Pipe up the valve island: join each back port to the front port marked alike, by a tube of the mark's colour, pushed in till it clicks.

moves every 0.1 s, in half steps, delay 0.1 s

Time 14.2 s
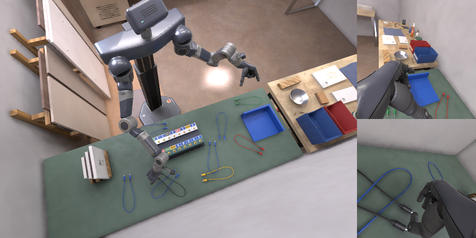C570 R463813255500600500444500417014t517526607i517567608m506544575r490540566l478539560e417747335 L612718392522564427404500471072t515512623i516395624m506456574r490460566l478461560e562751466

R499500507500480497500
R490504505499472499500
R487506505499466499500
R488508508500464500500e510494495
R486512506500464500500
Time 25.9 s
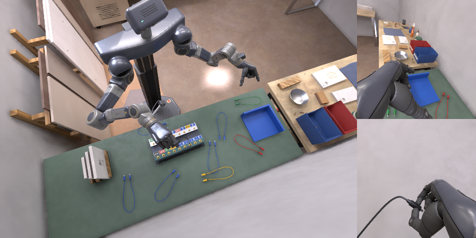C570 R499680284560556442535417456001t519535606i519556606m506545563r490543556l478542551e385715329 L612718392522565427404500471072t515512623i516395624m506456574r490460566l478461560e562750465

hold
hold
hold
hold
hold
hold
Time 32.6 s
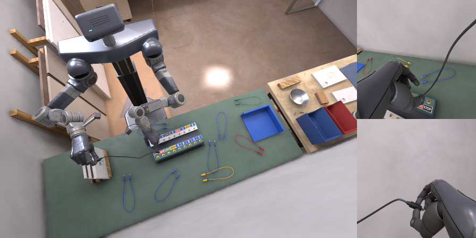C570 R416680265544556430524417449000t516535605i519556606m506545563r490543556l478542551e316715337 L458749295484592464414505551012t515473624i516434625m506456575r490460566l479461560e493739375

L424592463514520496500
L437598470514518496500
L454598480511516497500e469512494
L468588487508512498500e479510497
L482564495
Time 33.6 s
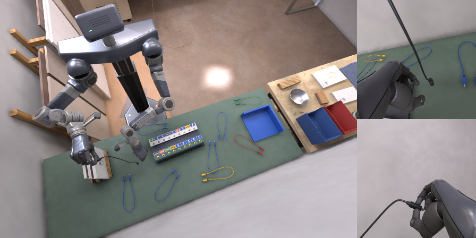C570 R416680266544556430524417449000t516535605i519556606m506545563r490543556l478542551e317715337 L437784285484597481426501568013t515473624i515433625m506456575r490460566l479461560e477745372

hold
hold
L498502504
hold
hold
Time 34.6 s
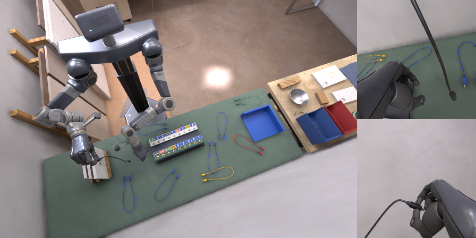C570 R416680266544556430524417449000t516535605i519556606m506545563r490543556l478542551e317715337 L437784285484597481426501568013t515473624i515433625m506456575r490460566l479461560e477745372

hold
hold
hold
hold
hold
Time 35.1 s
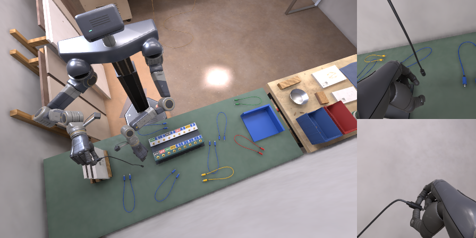C570 R416680266544556430524417449000t516535605i519556606m506545563r490543556l478542551e317715337 L437784285484597481426501568013t515473624i515433625m506456575r490460566l479461560e477745372

hold
hold
hold
hold
hold
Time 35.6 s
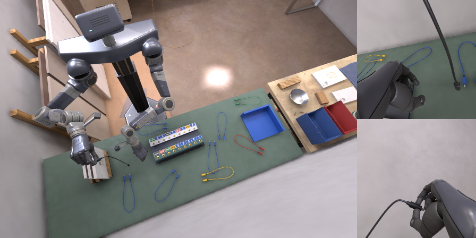C570 R416680266544556430524417449000t516535605i519556606m506545563r490543556l478542551e317715337 L437784285484597481426501568013t515473624i515433625m506456575r490460566l479461560e477745372

hold
hold
hold
hold
hold
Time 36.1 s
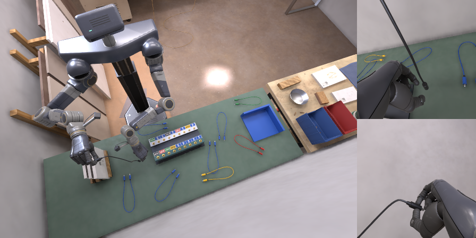C570 R416680266544556430524417449000t516535605i519556606m506545563r490543556l478542551e317715337 L437784285484597481426501568013t515473624i515433625m506456575r490460566l479461560e477745372

hold
hold
hold
hold
hold
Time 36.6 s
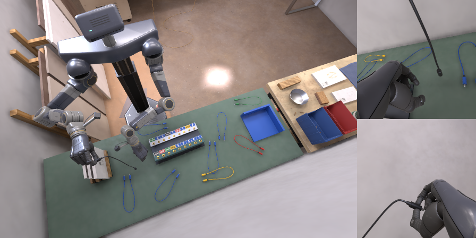C570 R416680266544556430524417449000t516535605i519556606m506545563r490543556l478542551e317715337 L437784285484597481426501568013t515473624i515433625m506456575r490460566l479461560e477745372

hold
hold
hold
hold
hold
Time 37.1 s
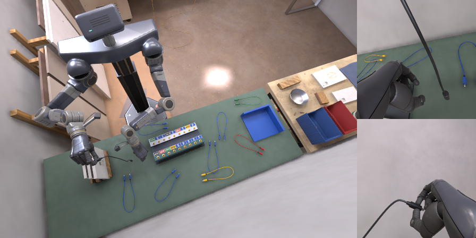C570 R416680266544556430524417449000t516535605i519556606m506545563r490543556l478542551e317715337 L437784285484597481426501568013t515473624i515433625m506456575r490460566l479461560e477745372

hold
hold
hold
hold
hold
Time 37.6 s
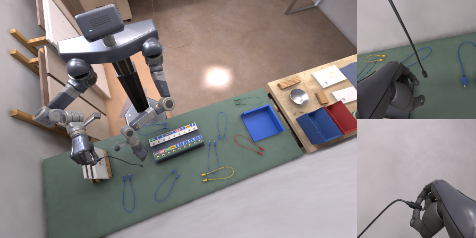C570 R416680266544556430524417449000t516535605i519556606m506545563r490543556l478542551e317715337 L437784285484597481426501568013t515473624i515433625m506456575r490460566l479461560e477745372

hold
hold
hold
hold
hold
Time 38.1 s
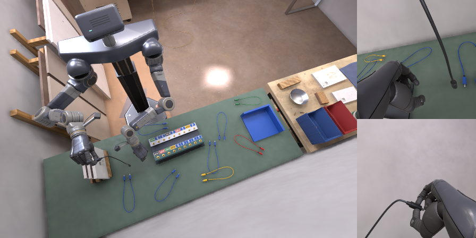C570 R416680266544556430524417449000t516535605i519556606m506545563r490543556l478542551e317715337 L437784285484597481426501568013t515473624i515433625m506456575r490460566l479461560e477745372

hold
hold
hold
hold
hold
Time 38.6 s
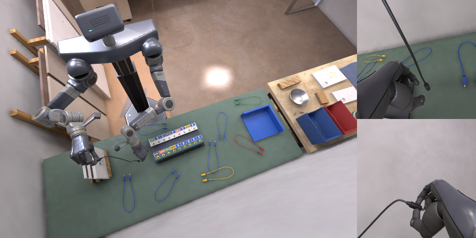C570 R416680266544556430524417449000t516535605i519556606m506545563r490543556l478542551e317715337 L437784285484597481426501568013t515473624i515433625m506456575r490460566l479461560e477745372

hold
hold
hold
hold
hold
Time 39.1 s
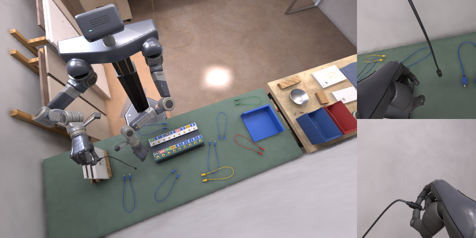C570 R416680266544556430524417449000t516535605i519556606m506545563r490543556l478542551e317715337 L437784285484597481426501568013t515473624i515433625m506456575r490460566l479461560e477745372

hold
hold
hold
hold
hold
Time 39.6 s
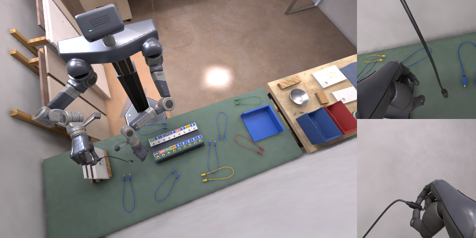C570 R416680266544556430524417449000t516535605i519556606m506545563r490543556l478542551e317715337 L437784285484597481426501568013t515473624i515433625m506456575r490460566l479461560e477745372

Rt503513494i503486490
hold
hold
hold
hold
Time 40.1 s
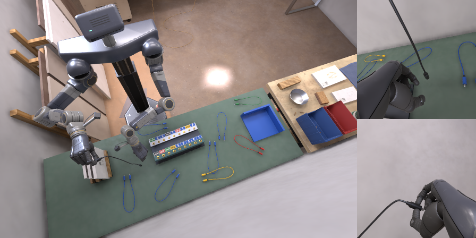C570 R416680266544556430524417449001t516535606i519556606m506545563r490543556l478542551e317715337 L437784285484597481426501568013t515473624i515433625m506456575r490460566l479461560e477745372

hold
hold
hold
hold
hold
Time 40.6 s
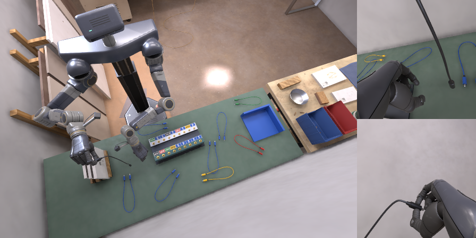C570 R416680266544556430524417449001t516535606i519556606m506545563r490543556l478542551e317715337 L437784285484597481426501568013t515473624i515433625m506456575r490460566l479461560e477745372

hold
hold
hold
hold
hold
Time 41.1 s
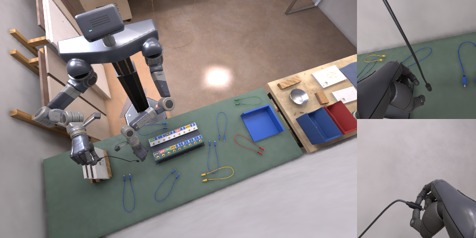C570 R416680266544556430524417449001t516535606i519556606m506545563r490543556l478542551e317715337 L437784285484597481426501568013t515473624i515433625m506456575r490460566l479461560e477745372

hold
hold
hold
hold
hold
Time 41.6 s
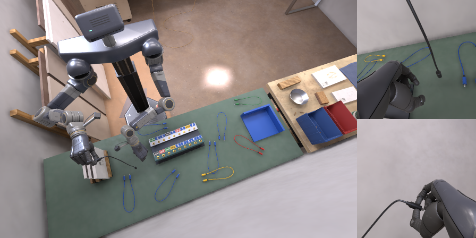C570 R416680266544556430524417449001t516535606i519556606m506545563r490543556l478542551e317715337 L437784285484597481426501568013t515473624i515433625m506456575r490460566l479461560e477745372

hold
hold
hold
hold
hold
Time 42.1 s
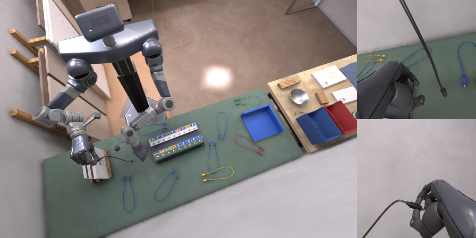C570 R416680266544556430524417449001t516535606i519556606m506545563r490543556l478542551e317715337 L437784285484597481426501568013t515473624i515433625m506456575r490460566l479461560e477745372

hold
hold
hold
hold
hold
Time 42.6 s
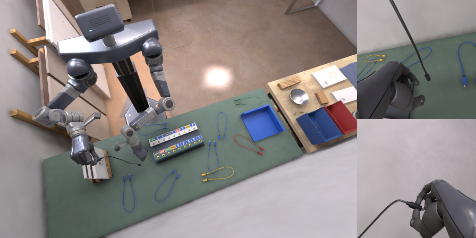C570 R416680266544556430524417449001t516535606i519556606m506545563r490543556l478542551e317715337 L437784285484597481426501568013t515473624i515433625m506456575r490460566l479461560e477745372

hold
hold
hold
hold
hold
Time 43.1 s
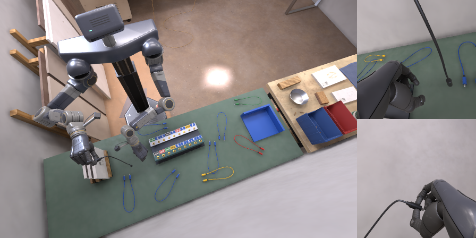C570 R416680266544556430524417449001t516535606i519556606m506545563r490543556l478542551e317715337 L437784285484597481426501568013t515473624i515433625m506456575r490460566l479461560e477745372

hold
hold
hold
hold
hold
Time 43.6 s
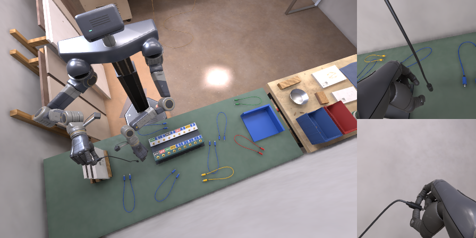C570 R416680266544556430524417449001t516535606i519556606m506545563r490543556l478542551e317715337 L437784285484597481426501568013t515473624i515433625m506456575r490460566l479461560e477745372

hold
hold
hold
hold
hold
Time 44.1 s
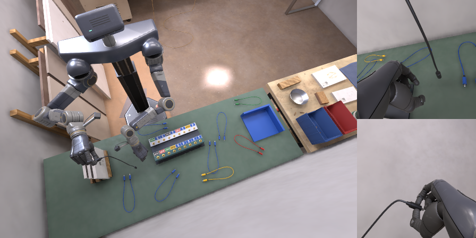C570 R416680266544556430524417449001t516535606i519556606m506545563r490543556l478542551e317715337 L437784285484597481426501568013t515473624i515433625m506456575r490460566l479461560e477745372

hold
hold
hold
Rt504514493
hold
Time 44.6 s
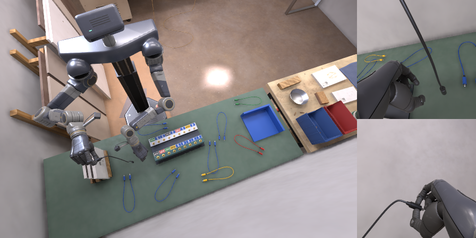C570 R416680266544556430524417449001t516535606i519556606m506545563r490543556l478542551e317715337 L437784285484597481426501568013t515473624i515433625m506456575r490460566l479461560e477745372

hold
L492500493
L490500481497500496500
L488500468494500494500
L484502462492500493500
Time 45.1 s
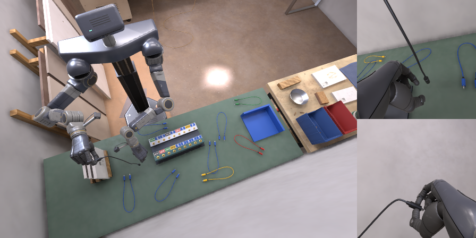C570 R416680266544556430524417449001t517535606i519556606m506545563r490543556l478542551e317715337 L436784282484597481426502568013t515473624i515433625m506456575r490460566l479461560e476744371

L483500461494500494500
L482498465496500495500
L482500474497502496500
L484500484
L486500492498500499500
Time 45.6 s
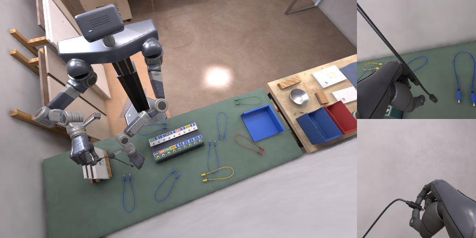C570 R416680265544556430524417449001t517535606i519556606m506545563r490543556l478542551e317715337 L432784270489597476427508568013t515473624i515433625m506456575r490460566l479461560e465739366

L486498497
L493500501
hold
hold
hold
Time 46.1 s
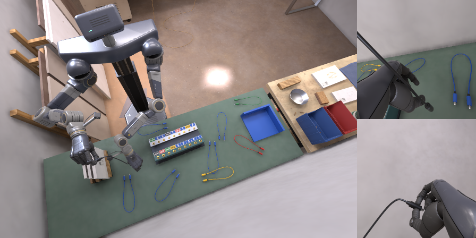C570 R416680266544556430524417449001t517535606i519556606m506545563r490543556l478542551e317715336 L431783268489596475427509568013t515473624i515433625m506456575r490460566l479461560e463738365

hold
L496502507
L494504506
hold
hold
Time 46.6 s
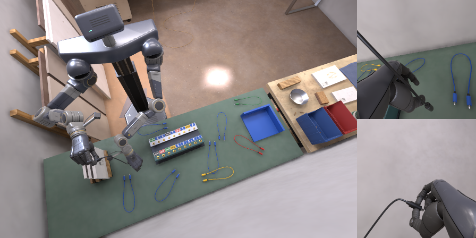C570 R416680266544556430524417449001t517535606i519556606m506545563r490543556l478542551e317715337 L430784268489596475427509568013t515473624i515433625m506456575r490460566l479461560e463738365

L499500506
hold
hold
hold
hold
